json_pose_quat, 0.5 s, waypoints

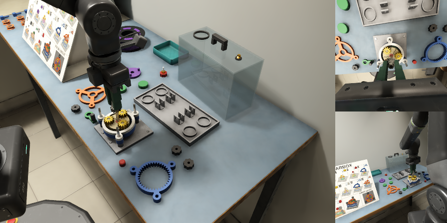R 435 1 114, 0 0 -100, 36 -93 0, 16. Base. Camera 407 -542 567, 22 70 -68, 95 -31 -1
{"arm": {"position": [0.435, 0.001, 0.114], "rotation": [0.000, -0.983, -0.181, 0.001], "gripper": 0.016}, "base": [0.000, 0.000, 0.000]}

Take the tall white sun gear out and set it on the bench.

{"arm": {"position": [0.439, -0.002, 0.126], "rotation": [0.001, -0.983, -0.182, 0.001], "gripper": 0.000}}
